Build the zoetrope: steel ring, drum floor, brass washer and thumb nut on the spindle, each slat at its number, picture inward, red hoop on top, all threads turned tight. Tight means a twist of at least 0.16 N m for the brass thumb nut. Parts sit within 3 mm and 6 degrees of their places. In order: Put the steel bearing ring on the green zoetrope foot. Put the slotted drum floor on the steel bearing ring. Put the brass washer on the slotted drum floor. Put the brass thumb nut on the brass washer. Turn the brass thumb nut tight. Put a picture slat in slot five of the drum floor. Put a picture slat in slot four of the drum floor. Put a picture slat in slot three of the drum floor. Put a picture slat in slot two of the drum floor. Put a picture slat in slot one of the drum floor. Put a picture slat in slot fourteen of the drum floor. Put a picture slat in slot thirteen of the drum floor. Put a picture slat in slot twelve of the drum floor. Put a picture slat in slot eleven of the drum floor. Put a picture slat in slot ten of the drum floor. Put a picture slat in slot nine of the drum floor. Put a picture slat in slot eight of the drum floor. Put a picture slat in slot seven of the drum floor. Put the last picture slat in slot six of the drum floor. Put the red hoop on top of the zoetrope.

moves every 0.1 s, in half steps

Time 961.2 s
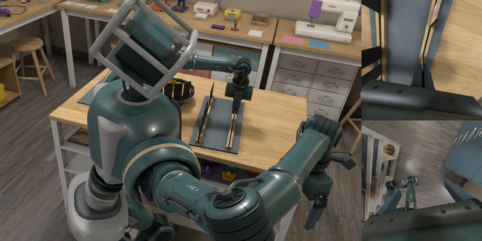C534 R578651389500600500529500404110e527600333 L573697564499600501597501477003e499644574

L500484500
L498468500
L496462501
L491464505
L477454520500504500500
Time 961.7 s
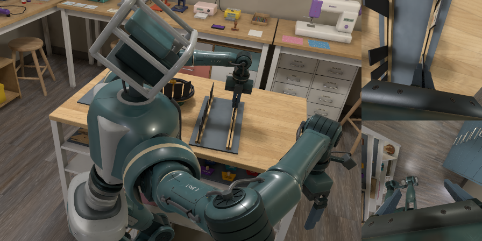C534 R578651389500600500529500404110e527600333 L571689565499600501597501477003e498641575

L459440535500508500500
L437436552500512500500
L423440564498516500500
L416446570498516500500
L414452570500516500500
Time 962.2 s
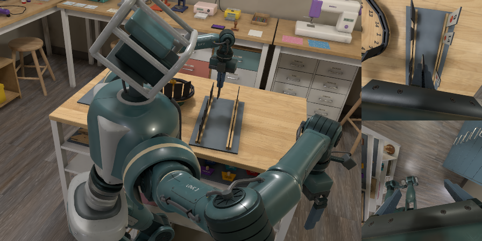C534 R578651389500600500529500404110e527600333 L552672581500600500593500464003e482637580

L416470570500514500500
L423492564500512500500
L435518552500508500500
L446534541
L458538527
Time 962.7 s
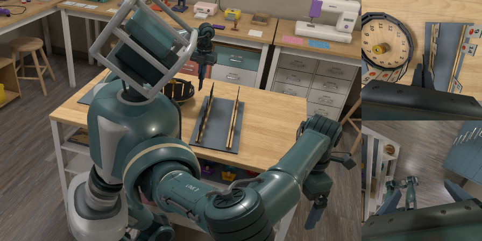C534 R578651389500600500529500404110e527600333 L534674596500600500590500457003e464638582

L466532517
L476522512
L485512508
L494506503
L498502500
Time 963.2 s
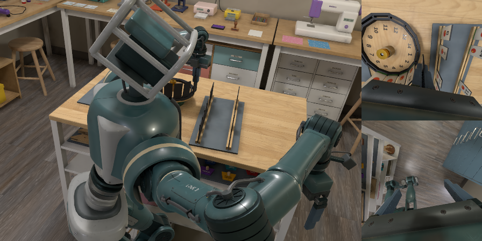C534 R578651389500600500529500404110e527600333 L529679598500600500590500457003e458638581

hold
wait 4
L495500505502500502500
L487504508503500504500
L483508509503500504500
L485512506503500504500
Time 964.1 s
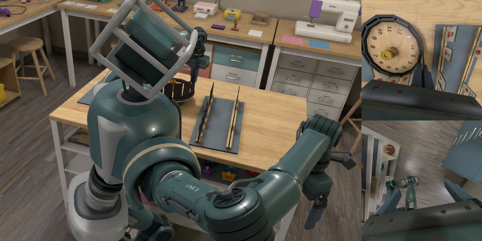C534 R578651389500600500529500404110e527600333 L527680600498600502590503457003e456638581

L490512503
L496514501
L500512498
L500510498
hold
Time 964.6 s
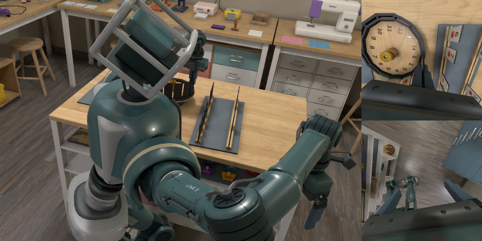C534 R578651389500600500529500404110e527600333 L526683600497600502590504457003e455639581

hold
hold
L500504500
L500508498500502500500
L497506490502514502500
L489502481502526502500
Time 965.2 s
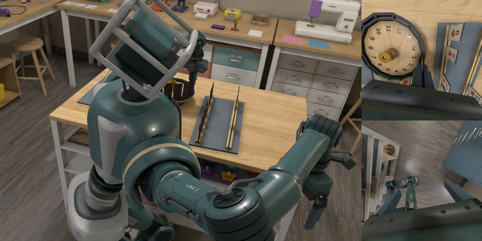C534 R578651389500600500529500404110e527600333 L526684599497600502590504456003e454639581

L481500470503540504500
L474500465503550504500
L475500469503546504500
L479500479500534502500
L488502490500518502500
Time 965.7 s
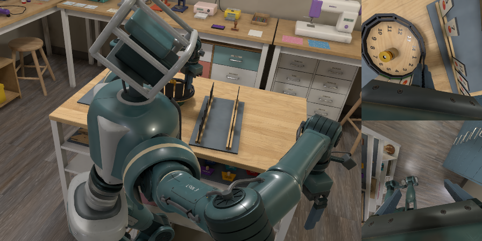C534 R578651389500600500529500404110e527600333 L520684591496600506564507424003e448638579

hold
L500500500
hold
L500500500500500500511
hold
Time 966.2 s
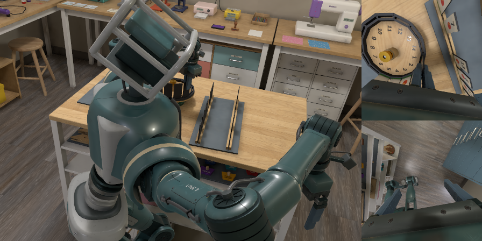C534 R578651389500600500529500404110e527600333 L519684591496600506563508423009e447638579

L500500500
hold
L500498500500500500508
L500488500
L500474500
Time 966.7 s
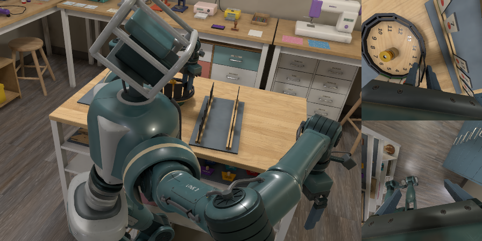C534 R578651389500600500529500404110e527600333 L519683591496600506563508423022e447638579

L502456500
L508442501500496500500
L533444501500488500500
L557456501498478498497
Re498500500 L587482503495468497500e588492509
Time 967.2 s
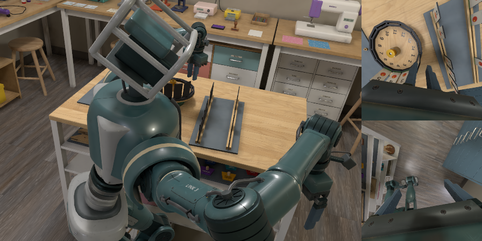C534 R578651389500600500529500404110e527600333 L526670591496600505570507429020e457638581

L610504503495460497500e604492504
L622518504497456496500e609494496
L622530504497454496500
L622534506499456496500
L622538506499460494500
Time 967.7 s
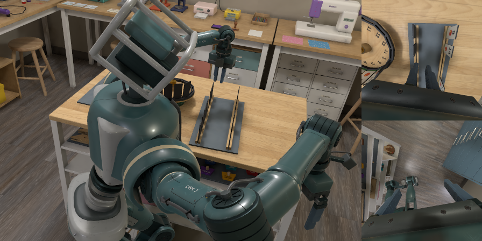C534 R578651389500600500529500404110e527600334 L558675592497600500592502461019e487636579

L612540505499470496500
L592540504499480496500
L561536503502490498500
L533528503502496498500
L515514504
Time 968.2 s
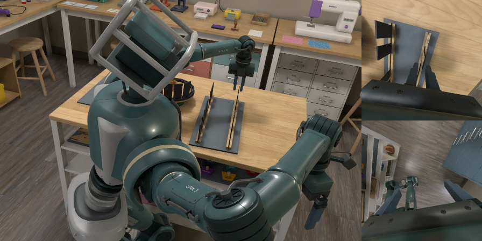C534 R578651389500600500529500404110e527600334 L578684592499600500597500478019e508638570

hold
hold
hold
hold
L502510500
L502522500500500502500
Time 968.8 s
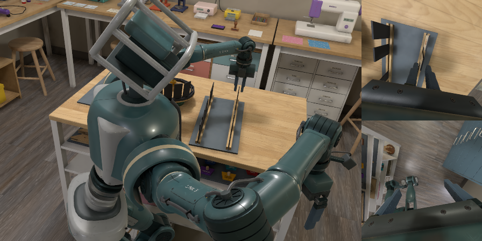C534 R578651389500600500529500404110e527600334 L579685593500600500597500478019e508639569

L502538500
L502550500502500502500
L502548500
L502538500
L500520500
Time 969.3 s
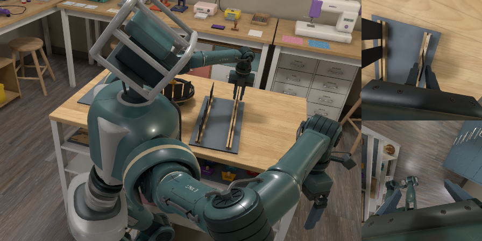C534 R578651389500600500529500404110e527600334 L580696593499600501597502478019e509643569

L500506500
hold
L500500500500500500481
hold
hold
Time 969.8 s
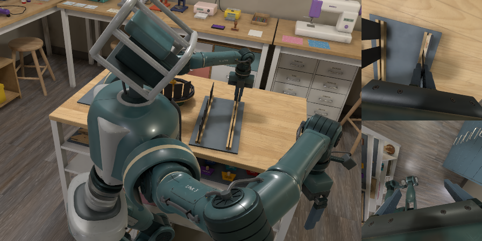C534 R578651389500600500529500404110e527600334 L579697593499600501597502477004e509644569

hold
hold
hold
L500484498
L500468498
L498462500
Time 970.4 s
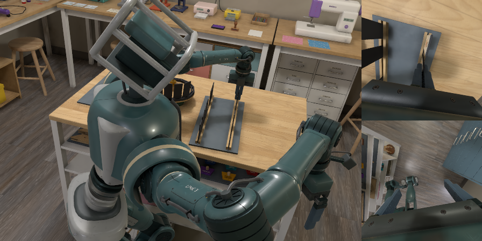C534 R578651389500600500529500404110e527600334 L580694592499600501597501478003e508642569

L492462501500502500500
L476446502500506500500
L456428503498508500500
L434420502498510500500
L415424503498514500500
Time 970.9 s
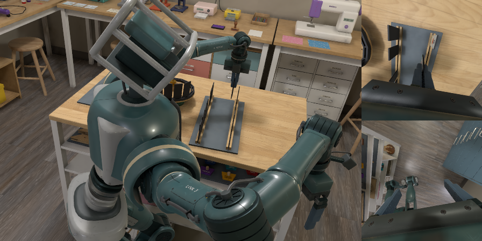C534 R578651389500600500529500404110e527600334 L570677593499600501596501472003e499636574

L402440505500516500500
L394460506498516500500
L392488506498514500500
L400512505498512500500
L416530507498508500500
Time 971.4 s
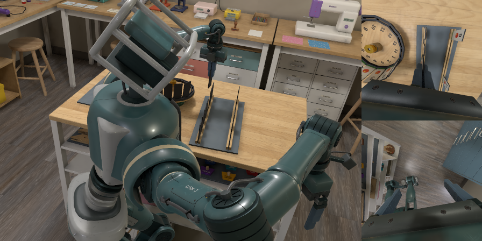C534 R578651389500600500529500404110e527600334 L543669595500600501591500459003e472637581

L434540508
L453540511500502502500
L466534513
L476522512500500500500
L485510508
